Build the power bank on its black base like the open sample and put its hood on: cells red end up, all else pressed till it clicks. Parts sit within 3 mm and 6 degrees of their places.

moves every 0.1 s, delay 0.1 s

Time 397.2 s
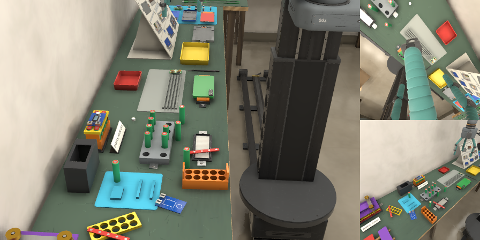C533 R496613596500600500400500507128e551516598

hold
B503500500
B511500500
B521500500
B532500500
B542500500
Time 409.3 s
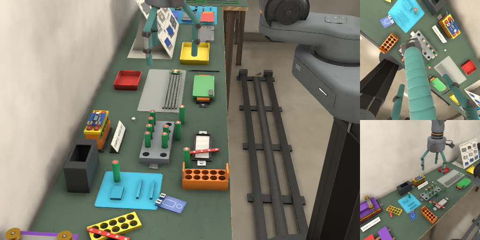C533 R490613507500600500400500507128e543511507

R500500486500497500500 B501501481
R499500487500497500500 B500501482
R499500486500496500500 B500501483
R500499485500496500500 B501501483
R499500487500497500500 B500501483
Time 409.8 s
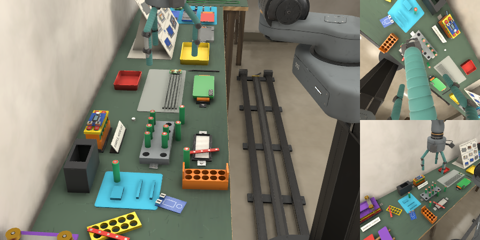C533 R490613507499600500400499507128e543511508

R499500487500497500500 B500501484
R500500488500497500500 B500500485
R499500488500497500500 B500500485
R499500488499497500500 B500501485
R499500488499497500500 B500501486
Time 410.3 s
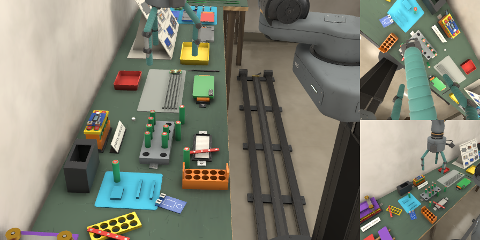C533 R490613507499600500400499507128e543511509

R500500488500497500500 B500500487
R499500489500497500500 B500500487
R499500490500498500500 B500500487
R499500490500498500500 B500501488
R500500490500498500500 B500501489
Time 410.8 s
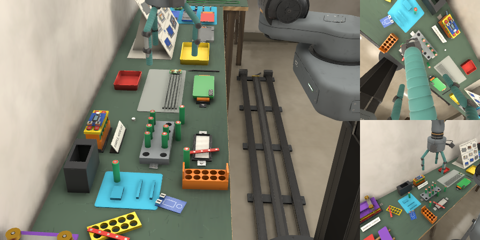C533 R490613507500600500400499507128e543511509

R499500491500498500500 B500500489
R499500492500498500500 B500500490
R499500493500498500500 B500500490
R500500492500498500500 B500500491
R500500492500498500500 B500500492
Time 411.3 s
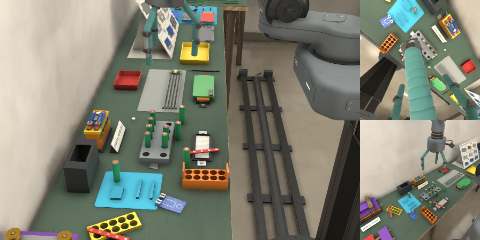C533 R490613507499600500400499507128e542511510

R500500493 B500500492
R499500494500499500500 B500500492
R499500495500498500500 B500500493
R500500495 B500500494
R500500495500499500500 B500500495
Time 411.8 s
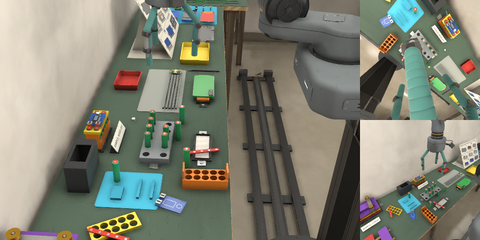C533 R490613507499600500400499507128e543511510

R500500496 B500500495
R500500497500499500500 B500500496
R500500497 B500500496
R500500497 B500500497
R499500498 B500500497
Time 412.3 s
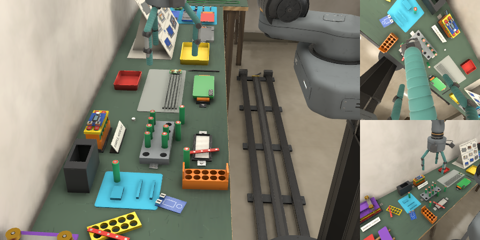C533 R490613507499600500400499507128e543511511

R500500498499499500500
R500500499
hold
hold
R506507499500502500460
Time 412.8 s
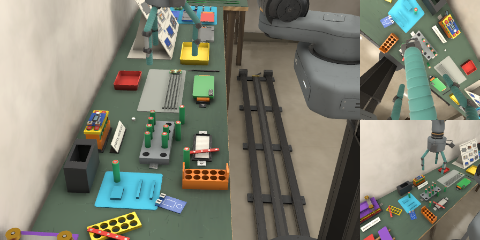C533 R490613507499600500400499507128e543511511

R513515498500504500460
R523525495500507500460
R531534494500510500460
R535539493500510500460
R535538494500510500460
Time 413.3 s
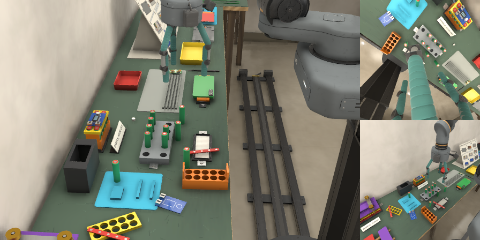C533 R501626505499600500402499520101e544511510

R527531496500508499460e490504498
R518523497500506499460e489507505
R514520498500505500460e490508507
R511517499499504500466e491508504
R507514499499503500500e492508501
